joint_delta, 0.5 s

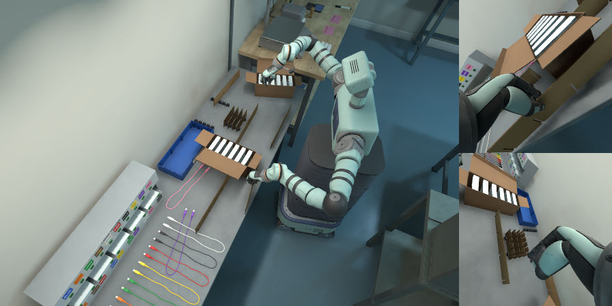R joints 86 74 -48 119 111 -93 70, 476 -164 272, 0 0 -100, 91 42 0, 0, tips 18 37 67, 14 40 105, 5 36 63. L joints 49 95 -58 125 63 -49 70, 465 334 65, 6 -1 -100, -99 13 -6, 0, tips 13 -33 104, 20 -45 105, 5 -44 105. Torso joints 236. Base. Camera 495 1087 1348, 7 -58 -81, -98 -17 3

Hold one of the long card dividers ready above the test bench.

R499500500499500501499500t500500500i500500500m500500501 L503587518562547520492501t501492497i499504499m500504498 B500500500
